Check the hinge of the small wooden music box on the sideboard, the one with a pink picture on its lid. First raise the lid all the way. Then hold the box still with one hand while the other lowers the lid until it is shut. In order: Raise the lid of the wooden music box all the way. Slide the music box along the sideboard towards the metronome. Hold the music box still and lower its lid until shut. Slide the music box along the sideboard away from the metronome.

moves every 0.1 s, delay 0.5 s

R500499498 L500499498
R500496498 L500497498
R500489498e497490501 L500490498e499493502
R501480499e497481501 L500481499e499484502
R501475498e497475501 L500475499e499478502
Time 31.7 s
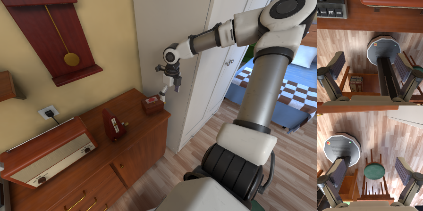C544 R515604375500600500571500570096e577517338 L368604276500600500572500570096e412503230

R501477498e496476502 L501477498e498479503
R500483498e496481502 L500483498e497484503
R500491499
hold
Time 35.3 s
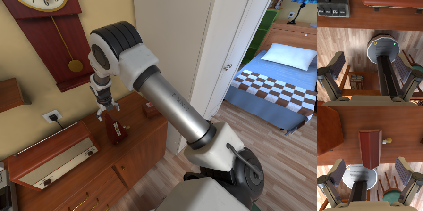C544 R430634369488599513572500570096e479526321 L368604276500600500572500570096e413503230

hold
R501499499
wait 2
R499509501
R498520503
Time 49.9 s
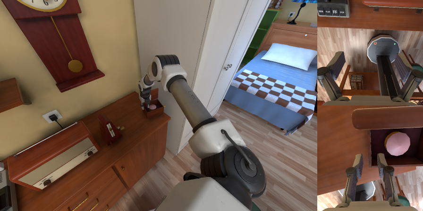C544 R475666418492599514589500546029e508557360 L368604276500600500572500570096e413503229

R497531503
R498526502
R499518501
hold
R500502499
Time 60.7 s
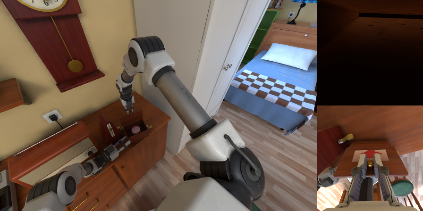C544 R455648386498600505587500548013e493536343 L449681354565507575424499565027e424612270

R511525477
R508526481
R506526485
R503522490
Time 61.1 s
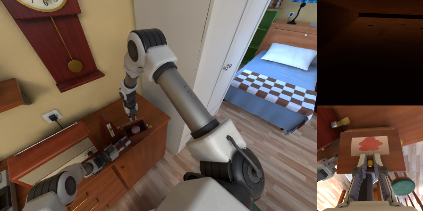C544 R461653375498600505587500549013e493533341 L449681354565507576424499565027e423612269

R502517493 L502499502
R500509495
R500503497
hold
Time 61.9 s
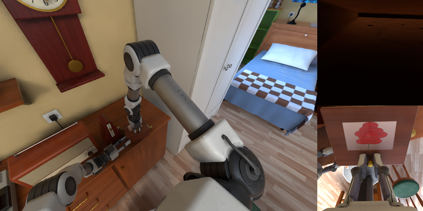C544 R466668367498600505587499548014e488541342 L448681355565507576424499565027e423613269

hold
R500498498500501501514 L499498497
R500488497500503500500 L493497490
R498478497501507500500 L487496483
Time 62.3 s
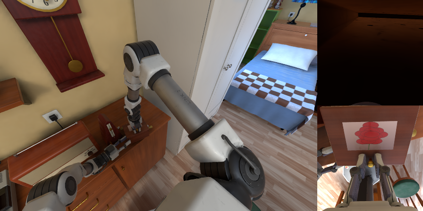C544 R466668366498600505587499549029e488541342 L449681355565508576424500565044e424612269

R494477493501512500500 L482496477
R489484488502516500500 L482495476501501501500
R486494485502518500500 L485494478500502502500
R484500484502518500500 L488490481500504504500
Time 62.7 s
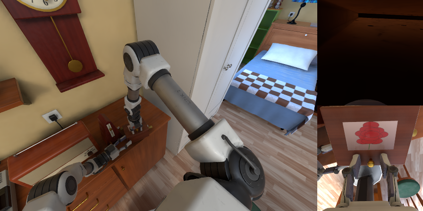C545 R466667366498600505588500547043e489540341 L448681354565508576424500565044e423611269

R484504484501519501500 L491486481500507507500
R484504483502519501500 L489481480500509511500
R484505483502519501500 L486476476500511514500
R485505483502518500500 L483472473499513515500
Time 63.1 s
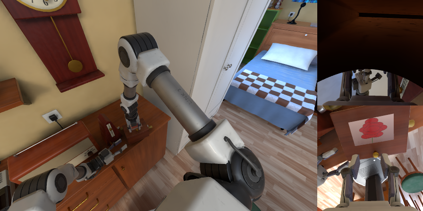C544 R462661363499600508596499529043e485534335 L442680346565509575424499565044e417605270

R487505486501516501500 L480471471499514516500
R490503489501512501500 L479472472499515517500
R495501494500507501500 L478472473500515517500
R499500497 L479473476500514516500
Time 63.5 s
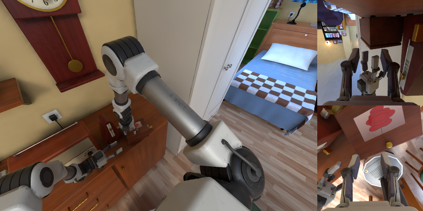C544 R456663356501599510600499504043e477536327 L437673338570518569432490573044e412592270

L486482484499509510500
hold
L500499498
hold
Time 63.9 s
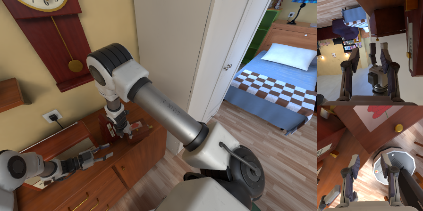C544 R451664353502599511599499486043e472538322 L429663328576535555450477584044e408572269

R500499499
hold
R500502499
R500517499
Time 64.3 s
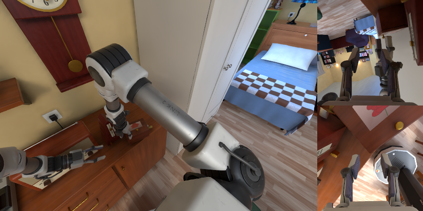C544 R451665352502599511599500486043e472538322 L425658324577542549459474587044e406565268

R500535499
R501544499
R501541501501501500500
R506528506
R510514510
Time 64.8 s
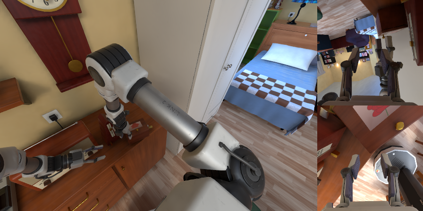C544 R451665353502599511599500486043e471540323 L425658324577542549459474587044e406566268

R513503514
R513499514
R514499517
R516499521
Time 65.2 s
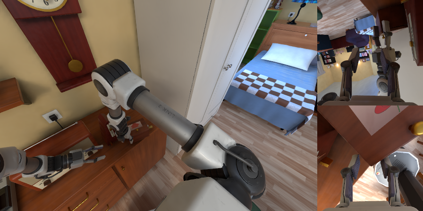C544 R452681353503599511599499485043e469554328 L425659324577542549459474587044e406565267

R517499524 L502499500
R517499524
R517499524
R516499524
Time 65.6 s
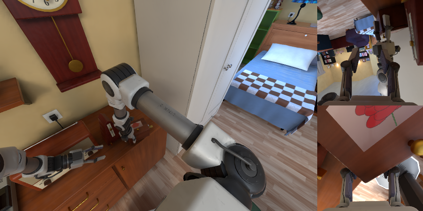C544 R456683358502599511599500485045e474555335 L426658324577542549459474587044e406566268

R515499524
R514499524
R514499524
R514499525
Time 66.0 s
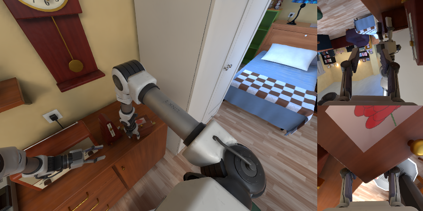C544 R461683366502599511599500486045e481555342 L426658324577542549459474587044e406565268

R514498525
R513498525
R512498525
R511499525
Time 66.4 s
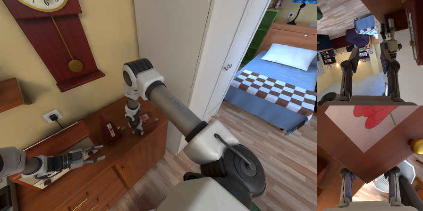C544 R467683375502599510599500486045e487556348 L425658324577542549459474587044e406565268

R511499525 L501500500
R511499525
R511499527
R510498527
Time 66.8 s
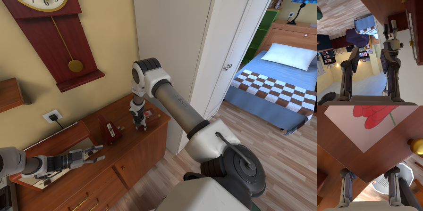C544 R471683384502599511599500486045e494558352 L425658324577542549459474587044e406565268

R509498526
R509498525
R508498526
R508498526
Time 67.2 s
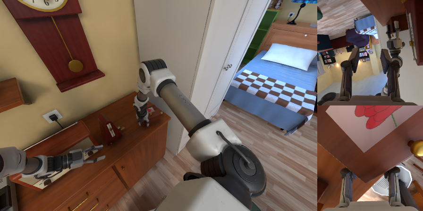C544 R475683393502599510599500486045e499561356 L425658324577542549459474587044e406566268

R506499523
R505499519
R503498512
hold
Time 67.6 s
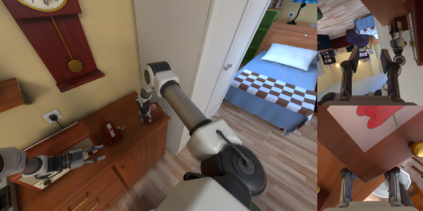C544 R479683403502599511599499485045e503565359 L425658324577542549459474587044e406566268

hold
hold
hold
R498493495501500500513
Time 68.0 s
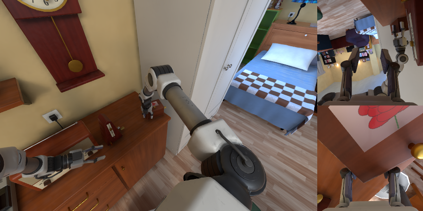C544 R481683411502599510599499485045e505569360 L425658324577542549459474587044e406566268

R497486490
R496475486
R496466485
R496457486
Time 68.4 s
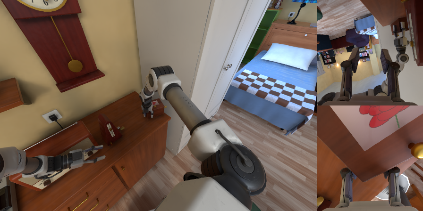C544 R481683411502599511599499485044e505569360 L425659324577542549459474587044e406565267

R496453487
R497450489
R498451491
R499457493
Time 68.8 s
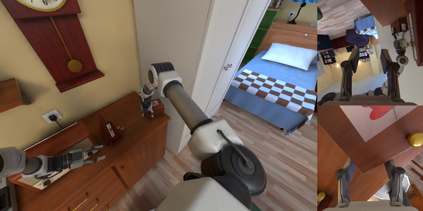C545 R480677408502599512599500485057e505559358 L425659323577542549459474587044e406565267

R499466495
R500480496
hold
R500498498
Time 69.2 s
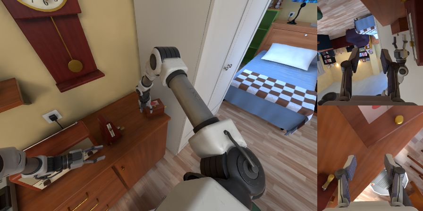C545 R478659404502599512599500485057e509543355 L425658323577542549459474587044e406566267

hold
hold
hold
hold
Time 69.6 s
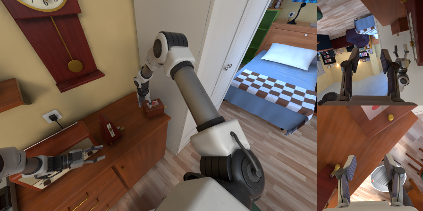C544 R478648403502599512599500485057e511537353 L425658324577542549459474587044e406566267

hold
hold
hold
hold
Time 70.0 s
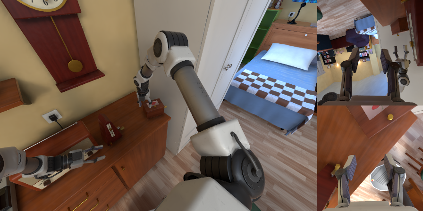C545 R478648403502599511599500485057e511537353 L425659323577542549459474587044e406565267

hold
hold
hold
hold
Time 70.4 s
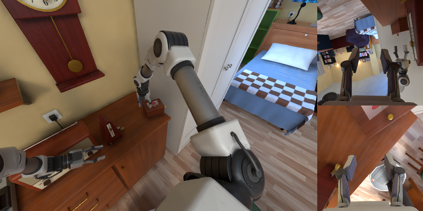C545 R478648403502599511599500485057e511537353 L425658323577542549459474587044e406565267

hold
hold
hold
hold
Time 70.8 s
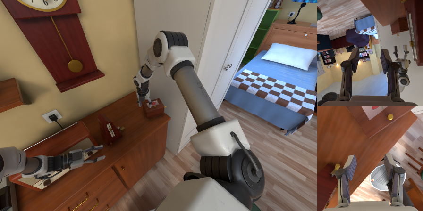C545 R478648403502599511599500485057e511537353 L425658323577542549459474587044e406565267

done
